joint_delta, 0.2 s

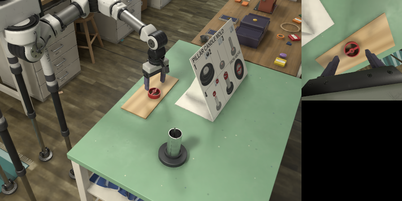R joints -91 101 99 104 81 79 7, 622 321 75, 0 0 -100, -31 -95 0, 80. Torso joints 678. Camera 1141 -587 935, -37 63 -68, 84 53 3

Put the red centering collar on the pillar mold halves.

R506489518500519488494500
